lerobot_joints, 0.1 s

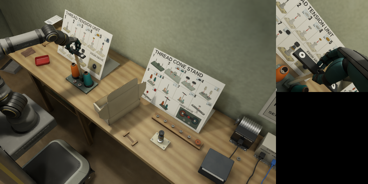R joints 57 -16 42 107 24 49 -22, 463 -18 251, 2 -1 -100, 100 1 2, 22, tips 12 22 105, 20 56 105, 5 56 105. Torso joints 469. Base. Camera -97 -901 1108, 49 39 -78, 62 -78 0
{"j1.pos": 56.8, "j2.pos": -16.4, "j3.pos": 42.3, "j4.pos": 106.9, "j5.pos": 23.9, "j6.pos": 49.1, "j7.pos": -22.4, "grip.pos": 27, "thumb_x.pos": 12.1, "thumb_y.pos": 21.8, "thumb_z.pos": 104.6, "index_x.pos": 20.1, "index_y.pos": 56.3, "index_z.pos": 104.7, "middle_x.pos": 5.4, "middle_y.pos": 56.3, "middle_z.pos": 105.0, "t1.pos": 468.7, "forward.pos": 0.0, "left.pos": 0.0, "turn_left.pos": 0.0}

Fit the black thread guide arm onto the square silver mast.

{"j1.pos": 56.9, "j2.pos": -16.3, "j3.pos": 42.1, "j4.pos": 105.1, "j5.pos": 23.4, "j6.pos": 50.7, "j7.pos": -21.9, "grip.pos": 36, "thumb_x.pos": 12.1, "thumb_y.pos": 16.8, "thumb_z.pos": 104.6, "index_x.pos": 20.1, "index_y.pos": 60.3, "index_z.pos": 104.7, "middle_x.pos": 5.4, "middle_y.pos": 60.3, "middle_z.pos": 105.0, "t1.pos": 468.8, "forward.pos": 0.0, "left.pos": -0.2, "turn_left.pos": 0.0}
